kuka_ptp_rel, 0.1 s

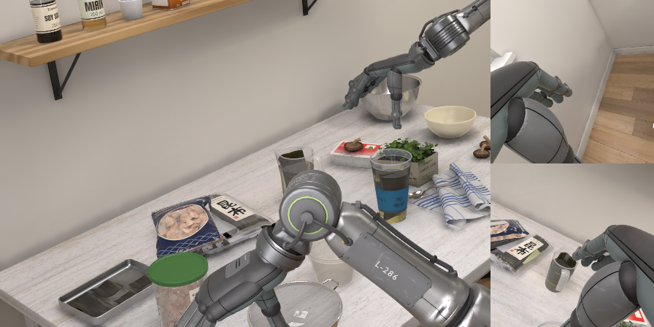R joints -31 82 128 12 -51 104, 437 -600 275, 32 8 -94, 74 -64 20, 114, tips 18 -13 147, 25 124 148, 5 125 149, -15 125 145, -33 123 122. L joints 34 14 98 10 -94 11, 729 265 268, 0 0 -100, -100 0 0, 114, tips 18 13 147, 25 -124 148, 5 -124 149, -15 -125 145, -33 -123 122. Torso joints 865. Camera 636 1194 935, 6 -92 -39, -99 -2 -10

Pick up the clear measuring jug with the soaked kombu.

R: PTP_REL {A1 1.93, A2 -2.45, A3 -1.23, A4 -0.64, A5 -2.03, A6 1.19}
